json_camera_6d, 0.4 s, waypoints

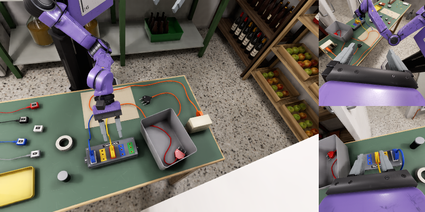R -174 110 679, 16 97 19, -94 20 -27, 43. L 26 -443 795, -57 82 2, -77 -54 35, 94. Camera 792, 16 -52 -84
{"right": {"position": [-0.174, 0.110, 0.679], "rotation": [0.301, 0.137, -0.944, -0.941, 0.204, -0.270], "gripper": 0.043}, "left": {"position": [0.026, -0.443, 0.795], "rotation": [-0.297, -0.179, -0.938, -0.769, -0.537, 0.346], "gripper": 0.094}}

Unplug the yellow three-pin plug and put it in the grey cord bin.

{"right": {"position": [-0.186, 0.173, 0.720], "rotation": [0.317, 0.137, -0.938, -0.939, 0.184, -0.291], "gripper": 0.046}, "left": {"position": [0.026, -0.442, 0.795], "rotation": [-0.297, -0.178, -0.938, -0.770, -0.537, 0.346], "gripper": 0.094}}
